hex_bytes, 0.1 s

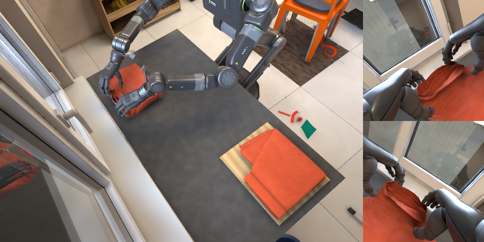R -416 950 758, -4 93 -36, -61 -31 -73, 66, tips 15 6 124, 21 88 126, 4 88 125, -13 88 121, -27 88 109. L -335 951 650, -36 93 5, 86 31 40, 66, tips 15 -6 124, 21 -87 126, 4 -87 125, -13 -88 122, -27 -86 110. Base. Camera 1009, -7 86 51, 100 8 0

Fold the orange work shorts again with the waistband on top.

8097FA7F97A47F67E65008008008008008008008008008008008008008008008008068067F086E7EC81D50B800800800800800800800800800800800800800800800800800800
